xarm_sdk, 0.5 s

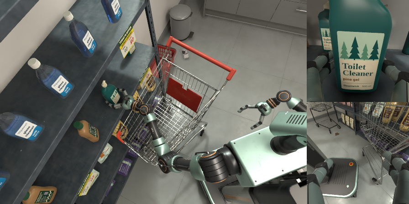R 272 -143 793, -8 85 -53, 100 10 0, 106, tips 0 -62 146, 12 60 147, -12 61 147. L 659 582 976, 71 71 0, 71 -71 0, 82, tips 0 51 145, 12 -49 147, -12 -48 147. Camera 41 387 1987, 43 -2 -90, -33 -93 -13
right.set_servo_cartesian([271.7, -143.5, 792.6, -179.6, -58.2, 95.2])
right.set_gripper_position(713)
right.move_thumb(0.0, -62.2, 145.7)
right.move_index(11.5, 60.5, 146.9)
right.move_middle(-11.5, 60.8, 146.9)
left.set_servo_cartesian([659.1, 581.7, 975.9, 110.5, -89.9, 114.5])
left.set_gripper_position(555)
left.move_thumb(0.0, 50.8, 145.5)
left.move_index(11.5, -48.7, 146.6)
left.move_middle(-11.5, -48.5, 146.6)

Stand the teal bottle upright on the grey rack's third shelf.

right.set_servo_cartesian([271.4, -143.7, 792.7, -179.6, -58.2, 95.3])
right.set_gripper_position(715)
right.move_thumb(0.0, -62.9, 145.7)
right.move_index(11.5, 60.8, 146.9)
right.move_middle(-11.5, 61.1, 146.8)
left.set_servo_cartesian([658.9, 581.2, 972.7, 111.9, -89.8, 113.1])
left.set_gripper_position(457)
left.move_thumb(0.0, 24.9, 142.9)
left.move_index(11.5, -27.8, 144.8)
left.move_middle(-11.5, -25.5, 144.6)
